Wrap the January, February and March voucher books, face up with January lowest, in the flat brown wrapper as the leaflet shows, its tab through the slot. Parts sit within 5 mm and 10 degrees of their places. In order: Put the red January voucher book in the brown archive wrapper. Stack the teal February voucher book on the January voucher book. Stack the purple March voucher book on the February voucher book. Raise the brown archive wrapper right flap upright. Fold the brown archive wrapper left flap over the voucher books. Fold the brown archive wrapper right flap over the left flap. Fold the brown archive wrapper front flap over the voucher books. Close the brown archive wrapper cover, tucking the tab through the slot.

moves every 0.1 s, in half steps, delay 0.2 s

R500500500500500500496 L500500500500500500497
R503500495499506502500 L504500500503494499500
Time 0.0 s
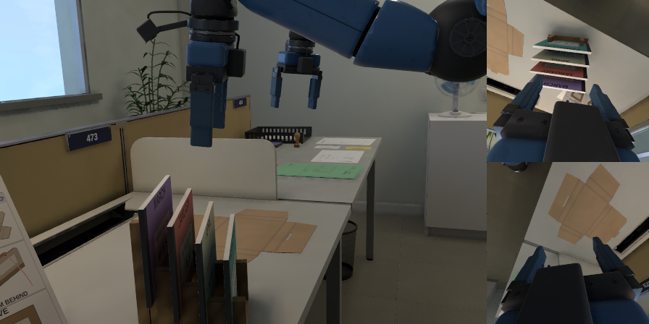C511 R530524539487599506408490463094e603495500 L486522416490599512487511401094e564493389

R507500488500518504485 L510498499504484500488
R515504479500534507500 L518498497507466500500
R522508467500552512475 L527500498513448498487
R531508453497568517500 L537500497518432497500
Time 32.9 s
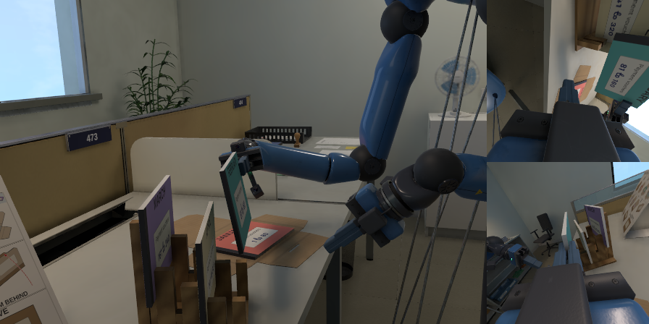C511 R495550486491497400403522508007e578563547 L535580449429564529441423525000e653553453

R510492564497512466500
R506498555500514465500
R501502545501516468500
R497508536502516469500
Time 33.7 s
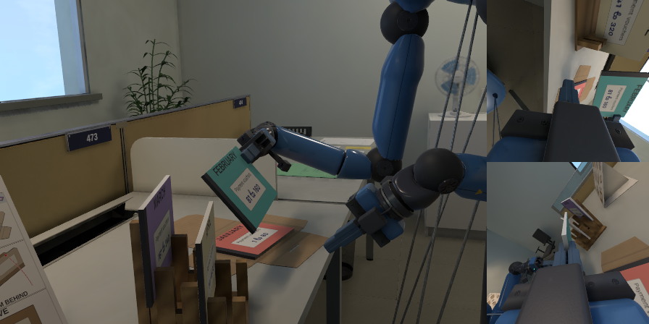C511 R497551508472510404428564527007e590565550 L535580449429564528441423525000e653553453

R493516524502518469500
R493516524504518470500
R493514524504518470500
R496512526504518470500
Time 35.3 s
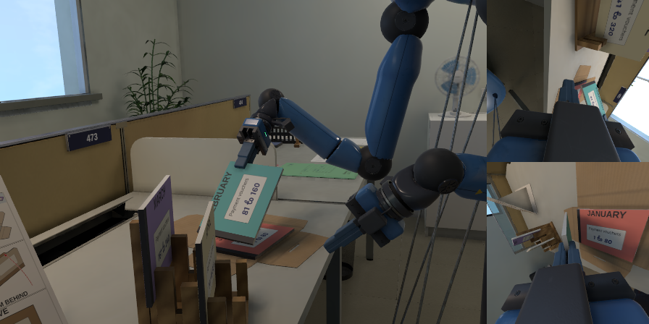C511 R495561534461567437531574560007e584564553 L535580449429564528441423525000e653553453

R501498503499502497500
hold
hold
hold
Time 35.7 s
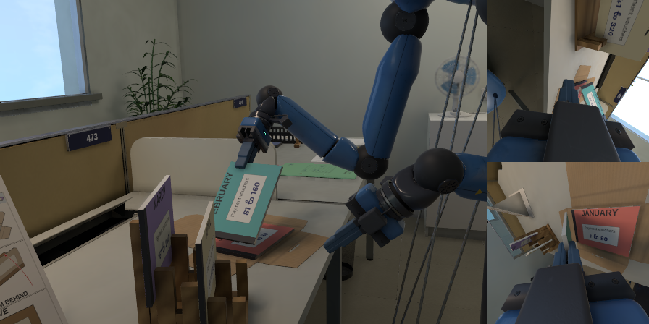C511 R495562536463570439537571560007e582564553 L535580449429564528441423525000e653553453

hold
R500508500
R500518500500500500500
R500524500
R498526499
R500520500
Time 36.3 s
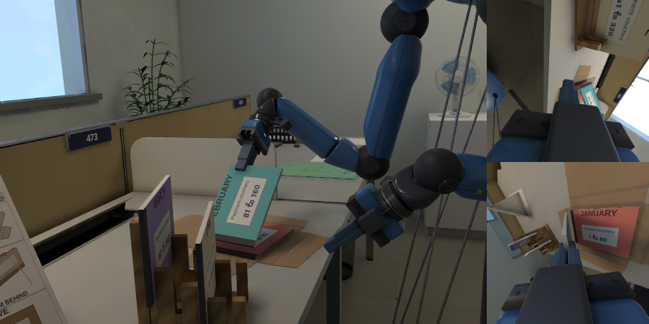C511 R495563536463570439537571560007e583564553 L535580449429564528441423525000e653553453

R500512500500500500525
hold
hold
hold
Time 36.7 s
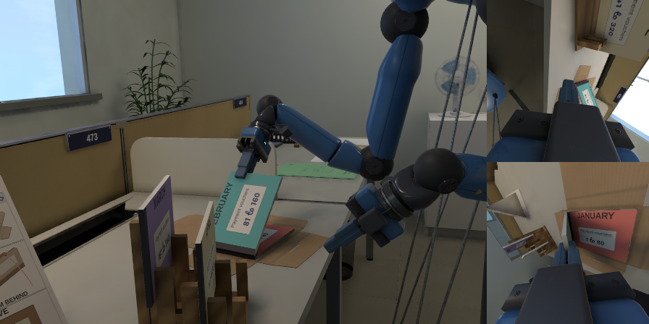C511 R495568536463571440537571560007e585564553 L535580449429564528441423525000e653553453

hold
hold
R502500501
R505508508503500499500
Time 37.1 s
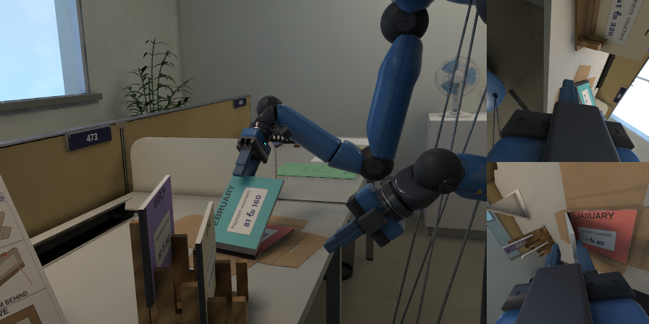C511 R495569536463571439537571560032e585564552 L535580449429564528441423525000e653553453

R510518515
R516532524504500498500
R521546531505500496500
R522554534508500495500
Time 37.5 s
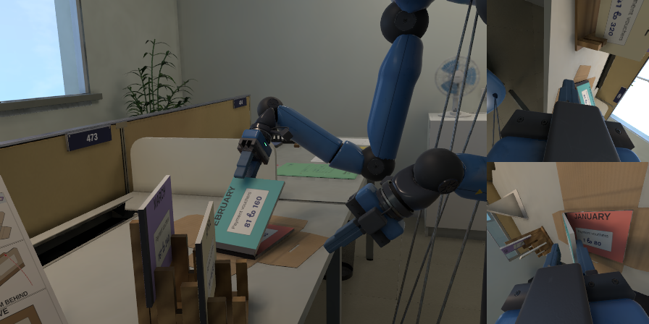C511 R496571538463571440537570561032e586564552 L535580449429564528441423525000e653553453

R518556532508500495500
R517558526508500495500
R514560523507500497500
R512558519507500497500
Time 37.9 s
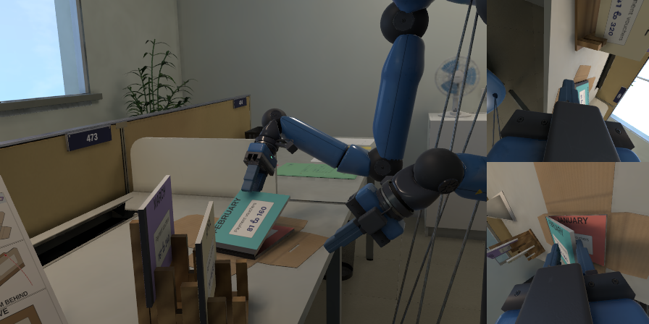C511 R500581544466575443539566564032e591565552 L535580449429564528441423525000e653553453

R509550512507500497500
R505540510
R505528510504500498500
R509510512
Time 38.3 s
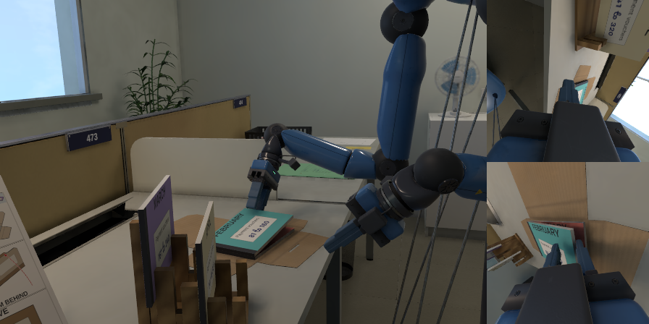C511 R503595549468579447540562568032e594565551 L535580449429564528441423525000e653553453

R511498513
R509490512
R505488508
hold
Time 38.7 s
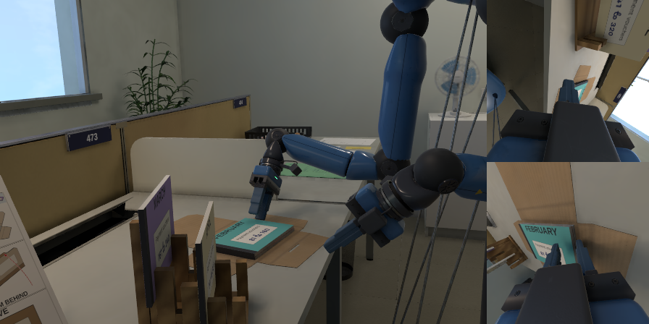C511 R505598551469580448541560568032e595566550 L535580449429564528441423525000e653553453

R499498502
hold
hold
R501494498
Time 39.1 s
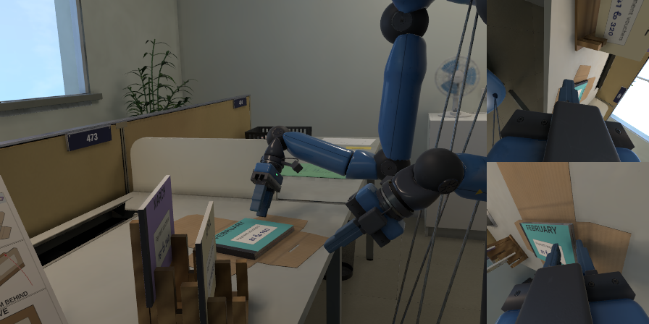C511 R505597552469580448541560569032e595566551 L535580449429564528441423525000e653553453

R497486493499498502500
R490478478498488508500
R482472461494478513500
R472468441492468521500
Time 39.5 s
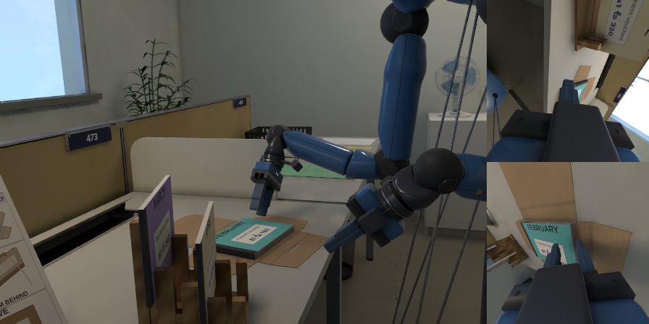C511 R505595552469580448540561569032e595566551 L535580449429564528441423525000e653553453

R464466424490458529497
R457466413488454535500
R453466407486452538500
R454466405484452542500
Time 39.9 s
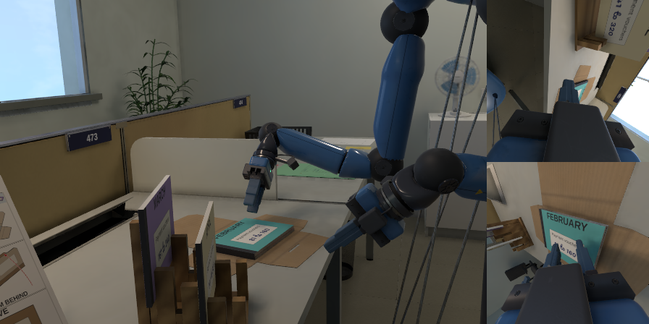C511 R499589539471572437513568572032e590565552 L535580449429564528441423525000e653553453

R454466405482456545500
R454466405483458548500
R454466405482460550497
R453466407481464551500
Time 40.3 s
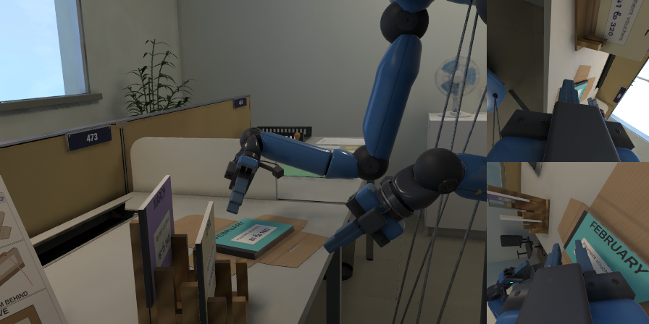C511 R490582521476558422472573562029e580563552 L535580449429564528441423525000e653553453

R455464408480466553500
R455464408479470555500
R454466409479474555500
R454466409476476556500
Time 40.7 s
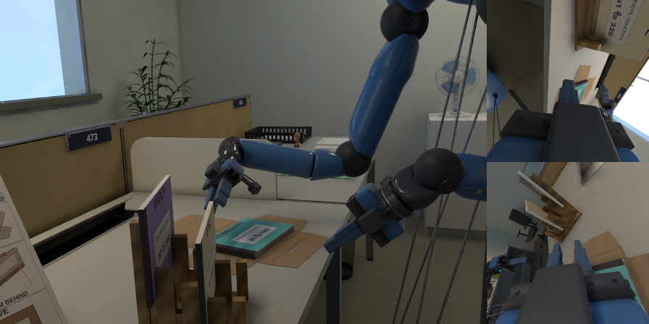C511 R479574497485535408426558534026e568560549 L535580449429564528441423525000e653553453

R456466410476480556500
R460470420479484550500
R467474434481488543500
R476480455486492531500
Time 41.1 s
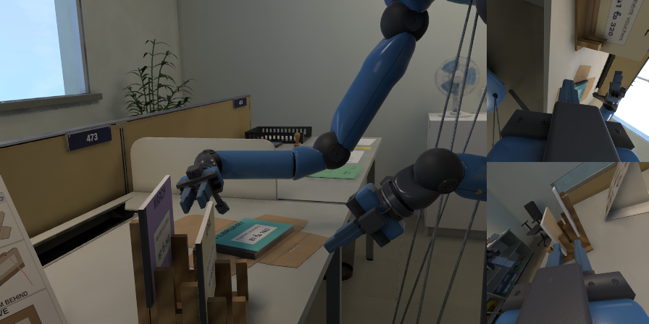C511 R469566477493513401404525510026e553552543 L535580449429564528441423525000e653553453

R484488472491496518500
R494494487497500510500
hold
R500500500500500500500
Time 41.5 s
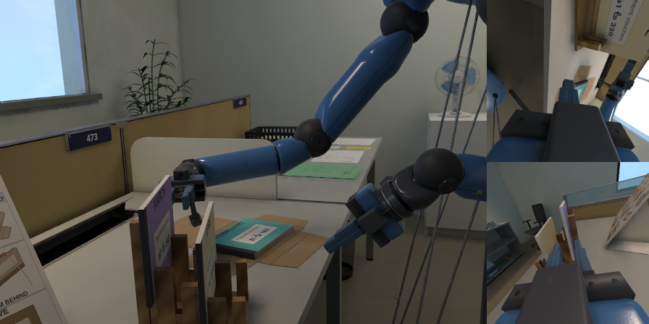C511 R464562466498501400400502502026e541543538 L535580449429564528441423525000e653553453

hold
hold
R500500493
R500498484
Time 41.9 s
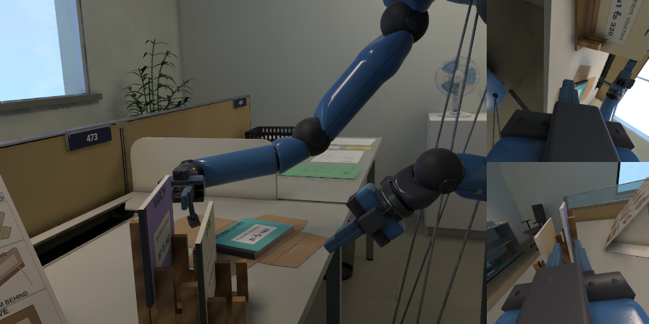C511 R463562465498500400400500502026e541543538 L535580449429564528441423525000e653553453

R500498469
R500500458
R499498455
R500498458
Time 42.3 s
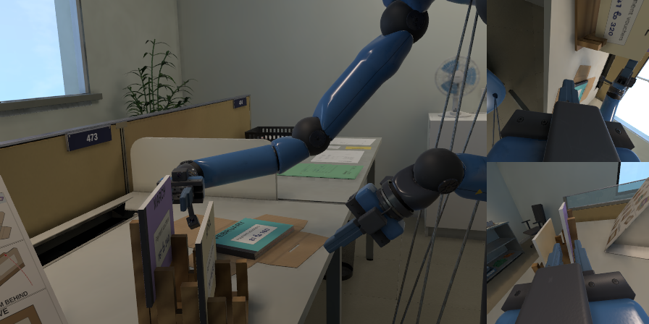C511 R463562462498500400400500502026e540542536 L535580449429564528441423525000e653553453

R500500465
R501500475
R499500486
R500500493
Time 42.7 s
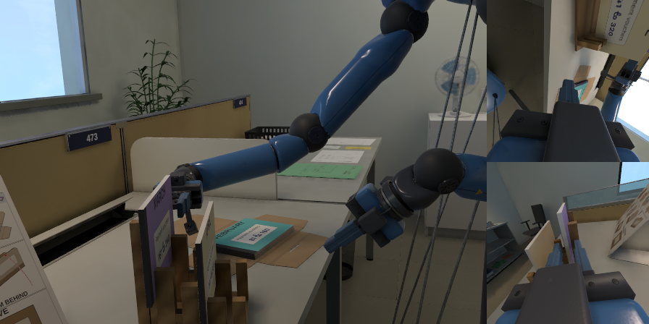C511 R463562453498500400400500502026e538539531 L535580449429564528441423525000e653553453

R500498496
hold
hold
R500500500499500502474
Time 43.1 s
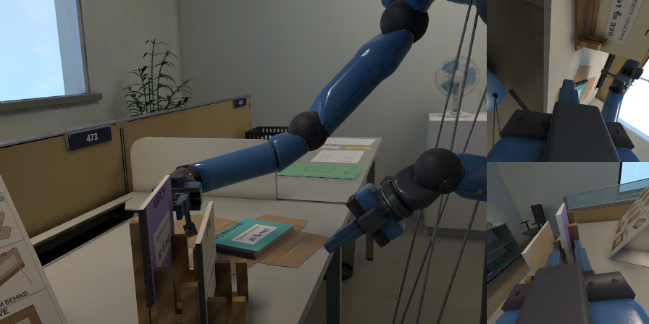C511 R463562450498500400400500502026e538538530 L535580449429564528441423525000e653553453

hold
hold
hold
hold
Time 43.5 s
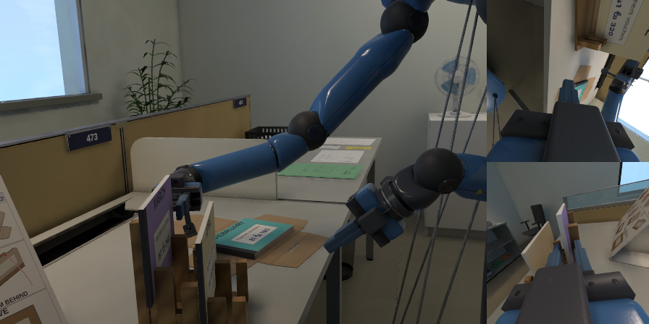C511 R463562450498500400400500502026e537538530 L535580449429564528441423525000e653553453

hold
hold
hold
R501494503
R501484505
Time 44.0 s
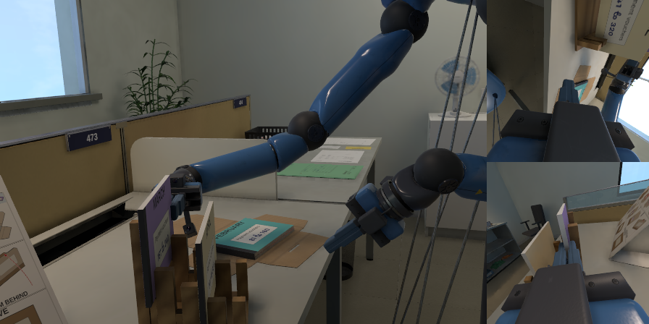C511 R463562450498500400400500502007e537538530 L535580449429564528441423525000e653553453

R502466508496500500500
R501448510493500500500
R500426512488500500500
R500412512484500500500
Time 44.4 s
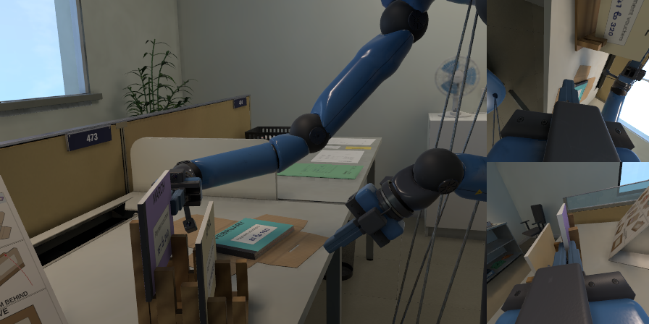C511 R463558451498500400400500502007e539540531 L535580449429564528441423525000e653553453

R501412510481500500500
R500418507481500500500
R501438505486500501500
R502460504490500501500
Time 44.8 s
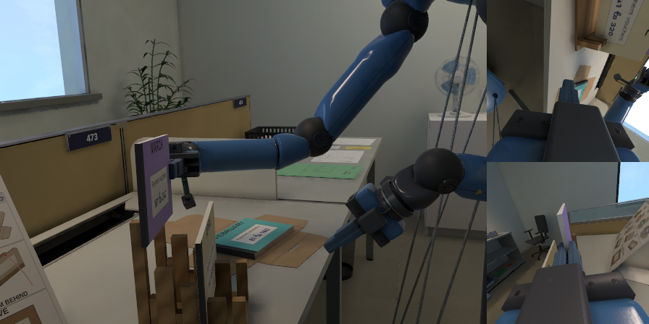C511 R463541453498490401400500502007e541542532 L535580449429564528441423525000e653553453

R502480501
hold
R500498500
hold
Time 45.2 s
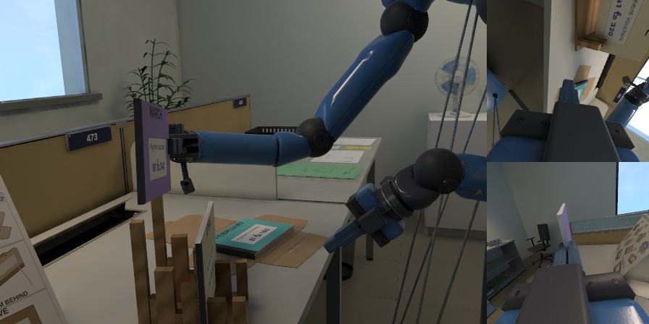C511 R463532454498483401400500502007e542542533 L535580449429564528441423525000e653553453

R501498503
R505498510498502496500
R510498522498504492500
R516496543499508486500
R525494559499512478500
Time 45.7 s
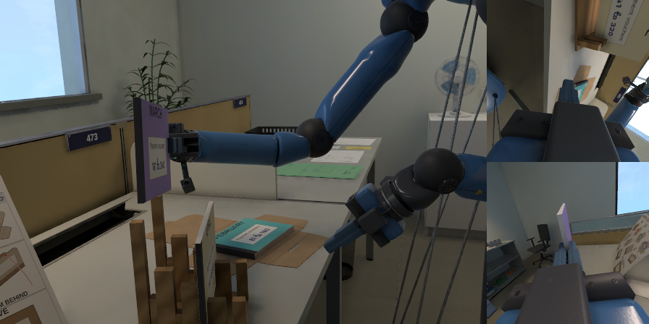C511 R463532455497483402400501503007e543543533 L535580449429564528441423525000e653553453

R532494575499514474500
R536494584500516469500
R536494587500516469500
R535496582500516469500
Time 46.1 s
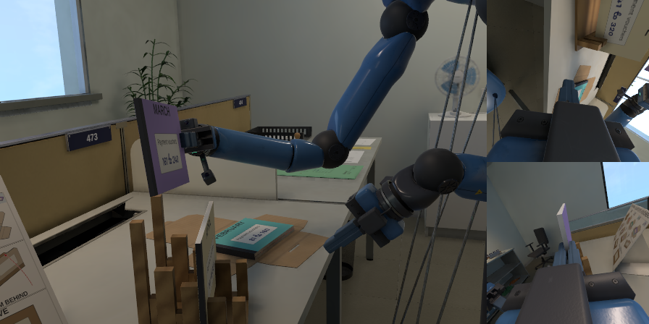C511 R467531465488485402402514510007e554553540 L535580449429564529441423525000e653553453

R529502571501516468500
R524506561501516468500
R517510550501514468500
R515516542501514468500
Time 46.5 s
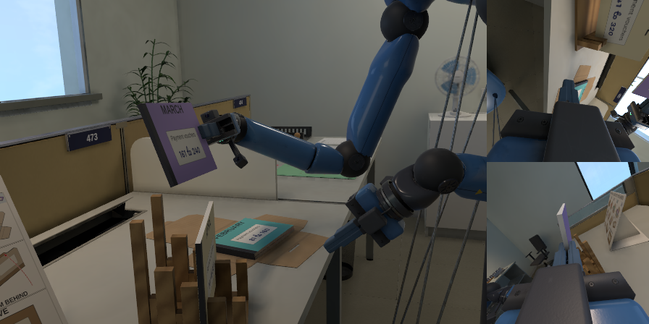C511 R475531484472492404410537524007e569560546 L535580449429564529441423525000e653553453

R513518536502516469500
R513518533503516467500
R513518533503514467500
R513518533502514469500
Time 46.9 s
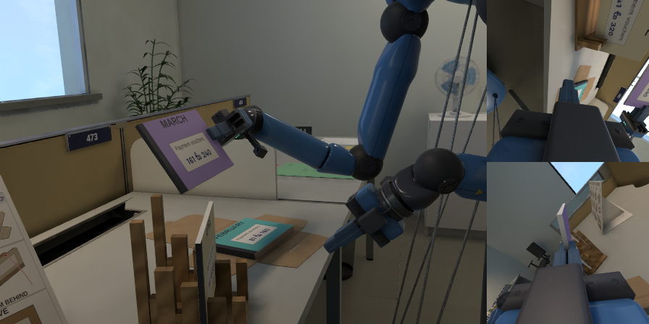C511 R479534496458505409429560536007e578563548 L535580449429564528441423525000e653553453

R514518532501514468500
R513518533501514468500
R514518534502514469500
R515520533503516467500
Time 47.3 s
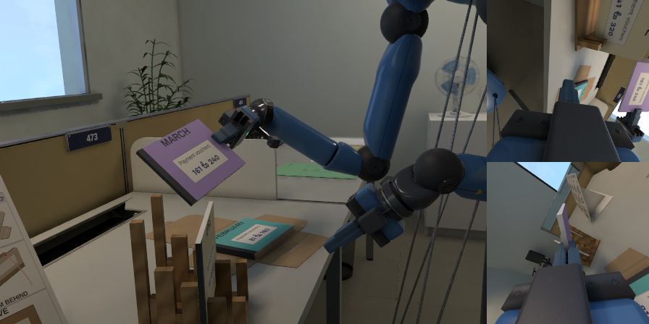C511 R482539503451520415451574545007e582564549 L535580449429564528441423525000e653553453

R517522534503516467500
R521522536505514468500
R526524539505514468500
R529528541505514468500
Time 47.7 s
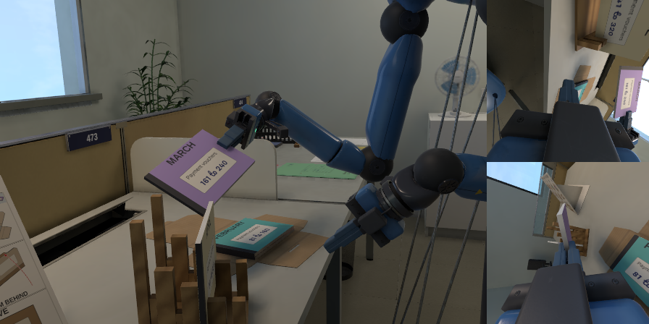C511 R486544511448536422477582553007e584564550 L535580449429564528441423525000e653553453

R532530540505512468500
R534530541505512468500
R535532542505514468500
R535530539507512469500
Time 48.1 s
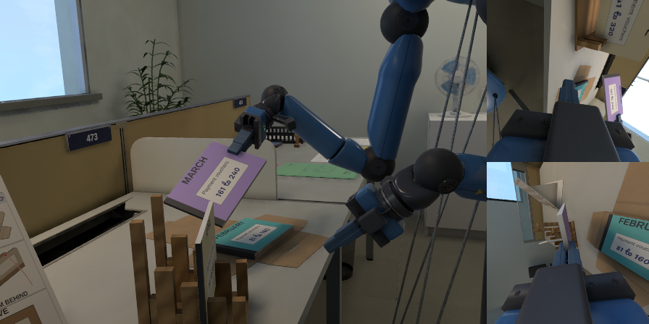C511 R492550520452552430504582558007e585564551 L535580449429564528441423525000e653553453

R530524535505510473500
R525520529504508477500
R517514518502506485500
R510508511501504491500
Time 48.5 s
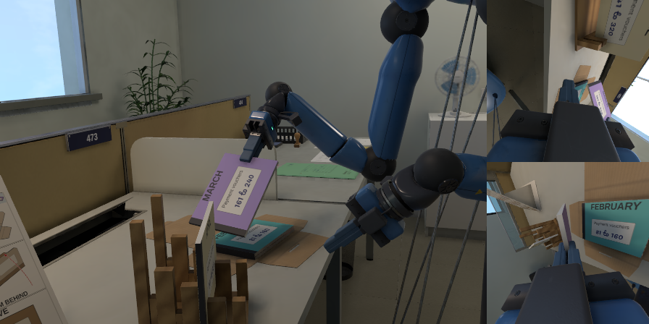C511 R499557529460566437529575560007e586565551 L535580449429564528441423525000e653553453

hold
R502500501500500500500
R500498500
hold
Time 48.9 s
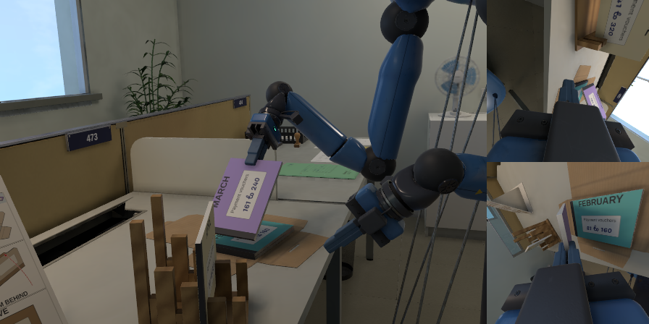C511 R502559532463571440537571560007e586565552 L535580449429564528441423525000e653553453

hold
hold
R501508498
R501518498
R500526500
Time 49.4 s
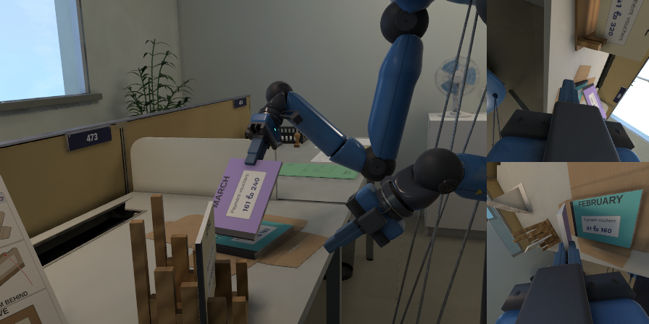C511 R502559532463571440537571561007e586564552 L535580449429564528441423525000e653553453

R500528500501500503500
R500522500
R500512500500500500525
R500504500
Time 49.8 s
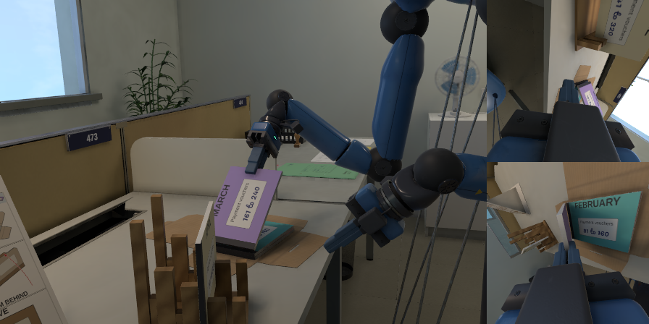C511 R502566532463571440536571561007e590565551 L535580449429564528441423525000e653553453

hold
hold
hold
hold
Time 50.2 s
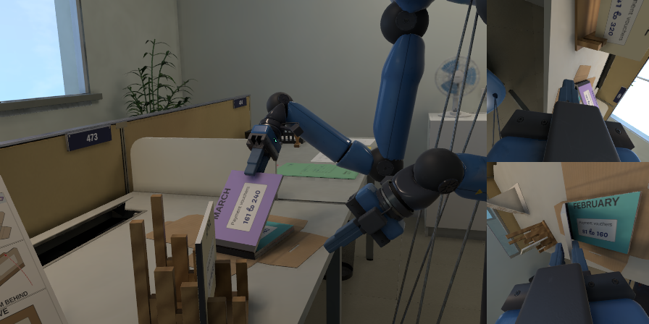C511 R502567532463571440536571561026e591565551 L535580449429564528441423525000e653553453

R502500501
R505508508503500499500
R510518515
R516532524504500498500
R519546530505500496500
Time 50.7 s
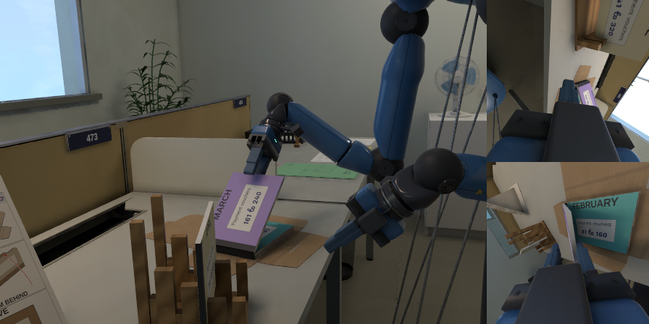C511 R502567533463571441537570561032e591565551 L535580449429564528441423525000e653553453

R520554533508500495500
R518558532508500495500
R516560528508500495500
R514560523508500495500
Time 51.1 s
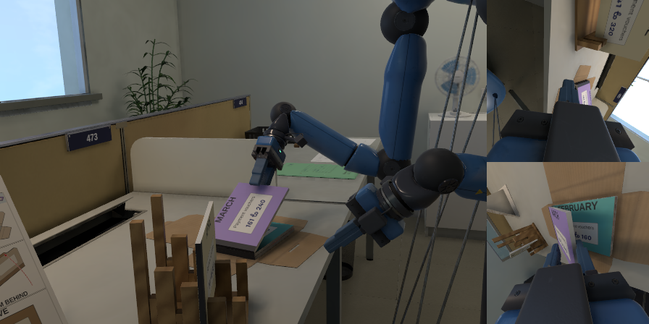C511 R506575538465574442538567563032e596566550 L535580449429564528441423525000e653553453

R511556516507500497500
R509550512507500497500
R507540511
R507528511503502499500
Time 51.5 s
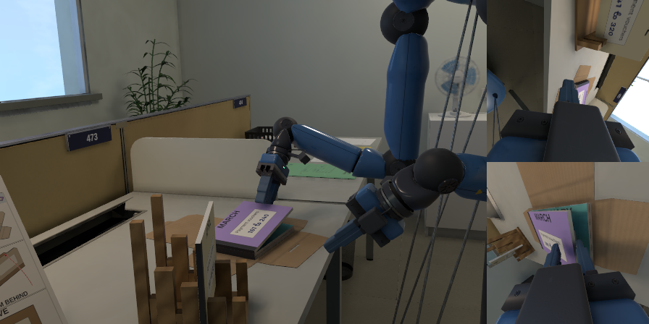C511 R509590544468578447540562567032e600566548 L535580449429564528441423525000e653553453

R508512514
R508498514
R507490511
R505488508
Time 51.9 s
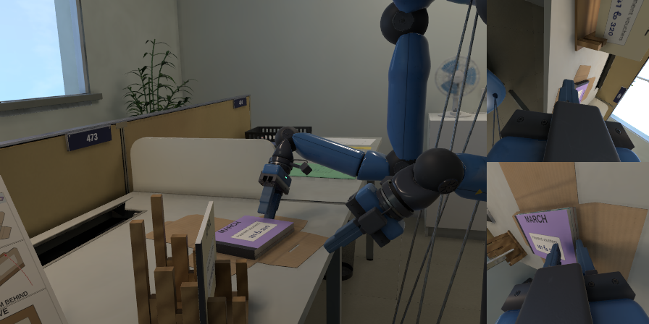C511 R511597547468580449541560568032e602566547 L535580449429564528441423525000e653553453

R502492504
hold
hold
hold
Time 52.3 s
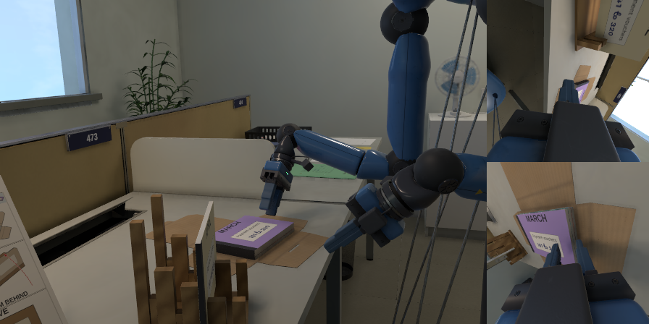C511 R512595549468580449541560568032e602566547 L535580449429564528441423525000e653553453

hold
hold
hold
R498500499
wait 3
R502494501
R502488501504500500496
R503488507511502504500
R508490514518506509486
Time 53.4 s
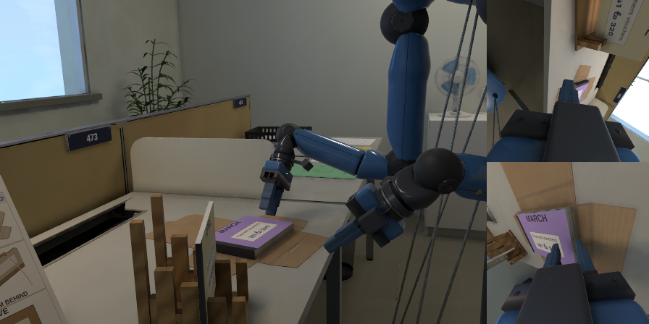C511 R512594548468580449541560568032e602566548 L535580449429564528441423525000e653553453

R512494523528510515500
R515500530538512518486
R520506537547514519500
R523510544549516520493
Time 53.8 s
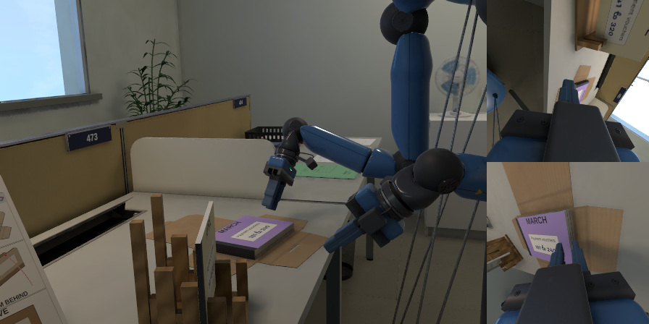C511 R513592552461584463541552575018e608565545 L535580449429564528441423525000e653553453

R526512546551516519500
R528512547552516518500
R526510546549514515500
R525510543544512512500
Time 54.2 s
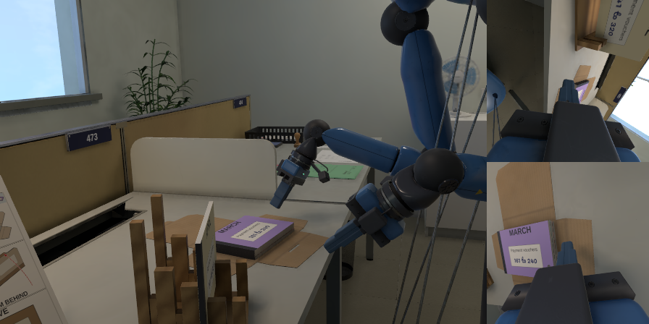C511 R517594560448585494543532584000e625562542 L535580449429564528441423525000e653553453

R522508534536510510500
R516506524526508507500
R508504514514506504500
hold
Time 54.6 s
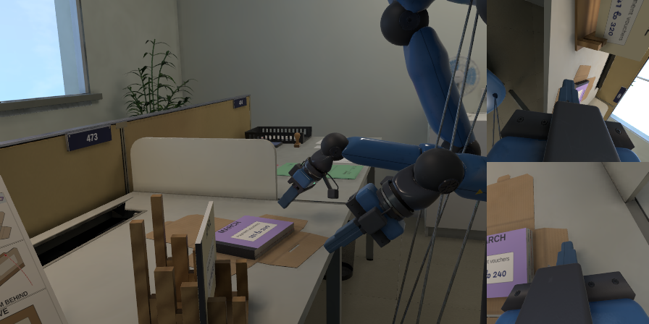C511 R524597570440574531550504586000e638557545 L535580449429564528441423525000e653553453

hold
hold
R501512498
R501522498
